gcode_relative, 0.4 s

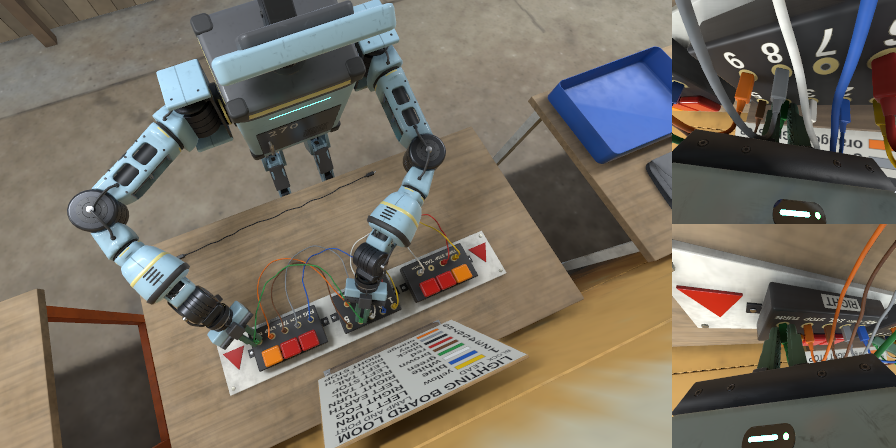R 612 -356 931, 58 31 -75, -49 87 -1, 11. L 679 -54 930, 57 -33 -75, 51 86 1, 11. Base. Camera 689 -137 1885, -30 13 -95, 40 91 0

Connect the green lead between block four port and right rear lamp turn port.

T1 G91 G1 X0.0 Y0.0 Z0.0 A0.0 B0.0 C0.0 S20.8
T2 G91 G1 X0.4 Y0.0 Z1.1 A0.1 B0.2 C0.0 S26.1
